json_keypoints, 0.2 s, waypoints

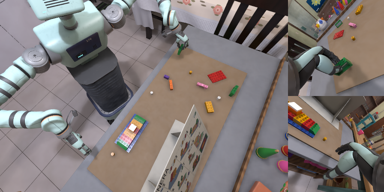R 543 -289 90, 0 0 -100, 100 0 0, 76, tips 12 -5 104, 17 84 105, 4 84 105. L 414 493 95, 1 1 -100, -88 -47 -1, 10, tips 12 -29 104, 18 -51 106, 4 -52 105. Base. Camera 833 -95 819, -38 23 -90, 63 78 -6
{"right": {"points": [542.8, -288.6, 210.3, 494.4, -289.3, 90.4, 590.8, -288.8, 90.2], "thumb": [12.4, -5.1, 104.3], "index": [17.3, 83.9, 105.3], "middle": [3.5, 84.0, 105.1]}, "left": {"points": [413.3, 491.6, 214.9, 400.8, 485.6, 94.7, 427.2, 499.8, 95.0], "thumb": [12.0, -28.5, 104.0], "index": [18.2, -50.5, 106.1], "middle": [4.0, -51.6, 105.1]}, "base": [0.0, 0.0, 0.000]}

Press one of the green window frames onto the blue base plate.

{"right": {"points": [543.0, -288.9, 210.3, 494.4, -289.3, 90.4, 591.1, -288.8, 90.2], "thumb": [12.4, -5.3, 104.2], "index": [17.4, 84.2, 105.3], "middle": [3.4, 84.3, 105.1]}, "left": {"points": [431.0, 442.0, 223.3, 423.2, 439.3, 103.1, 442.2, 445.8, 103.4], "thumb": [14.2, -50.9, 94.3], "index": [17.0, -36.0, 100.7], "middle": [4.2, -42.9, 101.4]}, "base": [0.1, 0.0, 0.000]}
